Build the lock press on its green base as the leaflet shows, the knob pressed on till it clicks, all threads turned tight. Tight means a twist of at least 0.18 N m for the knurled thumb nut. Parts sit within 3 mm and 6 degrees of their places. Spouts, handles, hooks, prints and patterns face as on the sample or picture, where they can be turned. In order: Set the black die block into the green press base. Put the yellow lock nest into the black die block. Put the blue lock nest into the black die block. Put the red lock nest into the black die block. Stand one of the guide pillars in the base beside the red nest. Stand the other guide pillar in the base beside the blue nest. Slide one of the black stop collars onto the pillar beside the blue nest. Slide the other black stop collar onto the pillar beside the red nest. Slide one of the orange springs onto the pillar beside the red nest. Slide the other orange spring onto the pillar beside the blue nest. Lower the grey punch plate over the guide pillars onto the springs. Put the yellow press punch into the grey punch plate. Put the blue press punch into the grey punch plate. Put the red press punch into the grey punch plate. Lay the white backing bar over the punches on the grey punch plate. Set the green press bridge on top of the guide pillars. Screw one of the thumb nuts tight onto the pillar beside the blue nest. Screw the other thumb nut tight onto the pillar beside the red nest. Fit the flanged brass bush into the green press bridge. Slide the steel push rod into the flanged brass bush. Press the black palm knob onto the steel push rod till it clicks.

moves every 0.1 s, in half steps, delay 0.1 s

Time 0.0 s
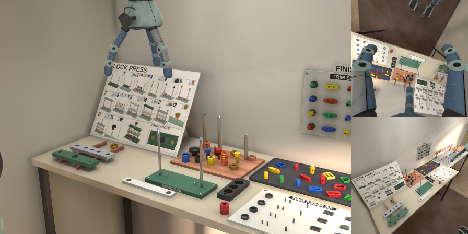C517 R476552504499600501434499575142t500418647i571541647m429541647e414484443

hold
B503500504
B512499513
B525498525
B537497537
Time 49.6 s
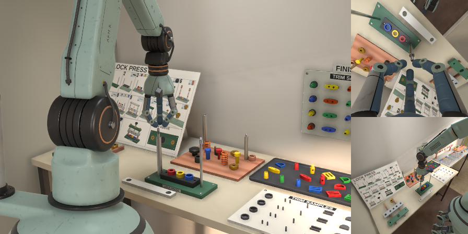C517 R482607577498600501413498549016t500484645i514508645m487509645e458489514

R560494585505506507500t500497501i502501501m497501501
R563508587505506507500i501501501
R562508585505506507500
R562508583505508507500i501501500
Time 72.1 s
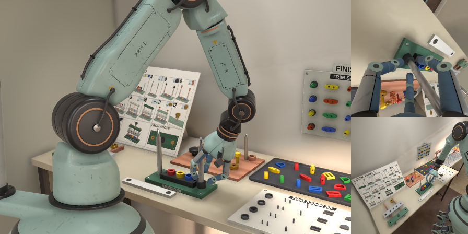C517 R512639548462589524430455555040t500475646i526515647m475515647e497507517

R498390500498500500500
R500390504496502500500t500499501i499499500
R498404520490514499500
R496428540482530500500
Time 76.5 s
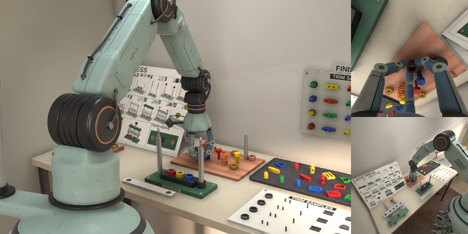C517 R509643597500600500546500589023t500485647i519510648m481511648e480518546

R468422477500548500500
R457426469500564500500
R453438465500570500500
R451442465500572502500
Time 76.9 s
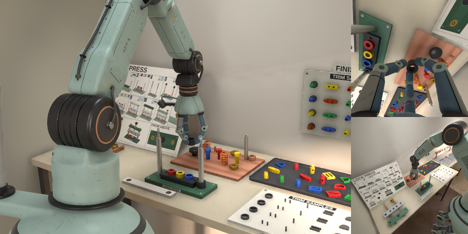C517 R502628592500600501576499565023t500485647i519511648m481511648e473506537

R453442465500574502500
R453442465498574502500
R451442465498574500500
R452442463500574500500
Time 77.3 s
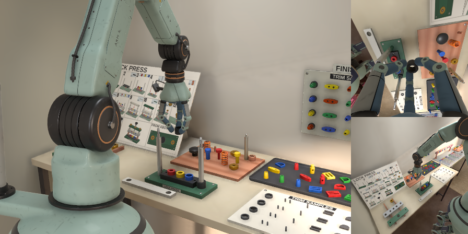C517 R491615584500600500599500516023t500485647i519510648m481511648e465496526

R453444465500572502500
R453446465500574502500
R455456467500570502500
R468490477500550502500
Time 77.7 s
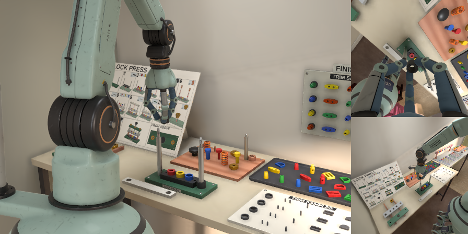C517 R481603577500600501593501462023t500485647i519510648m481511648e457488513

R483524488498526500500
R494528497498510500500
hold
hold
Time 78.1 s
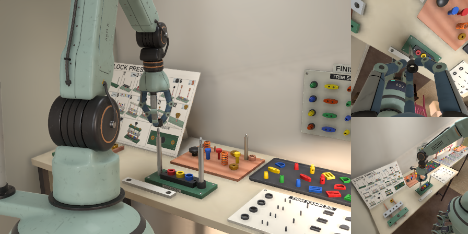C517 R477606574500600500584500446023t500485647i519510648m481511648e455487510

hold
hold
R500504500504500504500
R500508500505498507500
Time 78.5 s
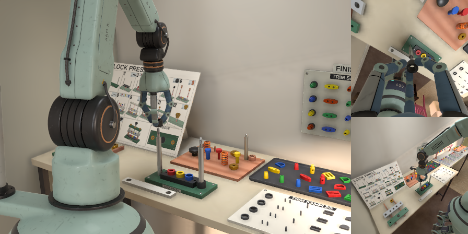C517 R477606574499600501584501446023t500485647i519510648m481511648e456487510

R502518498504498504500
R500528500
R500532502
R500530500
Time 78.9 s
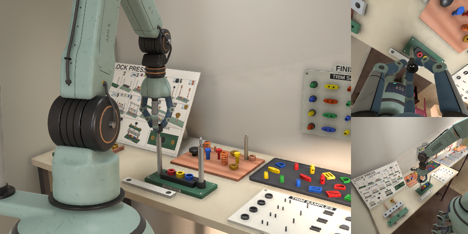C517 R477610574496600503584505446023t500485647i519510648m481511648e457488512

R500522498
R500514498
R500510500
R500508502
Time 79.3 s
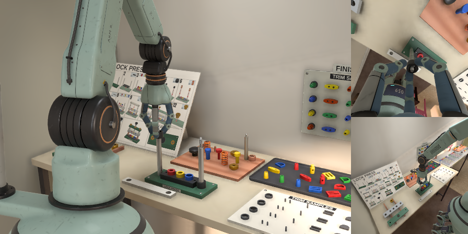C517 R478615574497600503584505446023t500485647i519510648m481511648e458489515

hold
R500502500
hold
hold
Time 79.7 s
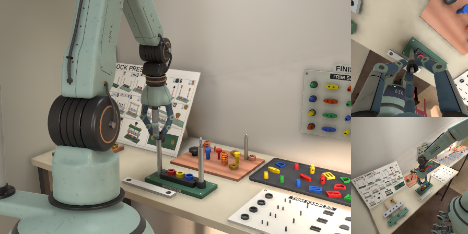C517 R477616574497600503584504446023t500485647i519510648m481511648e458490516

R500514500498500496500
R498528500495500491500
R496536502490500485500
R496536502486500478500
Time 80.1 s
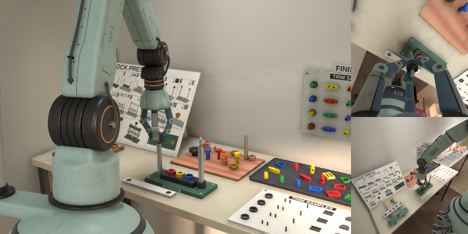C517 R477620574501600500584499446023t500485647i519510648m482511648e458491519

R496534502485500474500
R496534502485500472500
R496534502485502474500
R498536502485502474500
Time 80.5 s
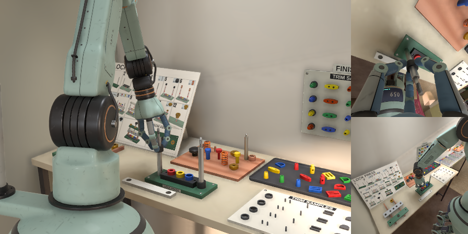C517 R477628574519597488582478448023t500485647i519510648m482511648e456496528

R498536502485500472500
R496536502485500474500
R498534502492500485500
R500534502
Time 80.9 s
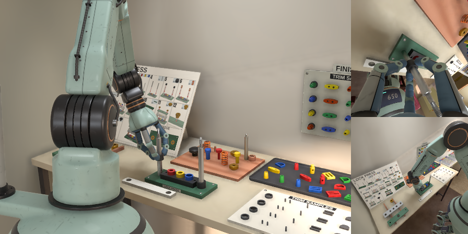C517 R476635574536590477576457451023t500485647i519510648m482511648e453504540

R500536498500500500500
R500540498
R500536500
R500526500
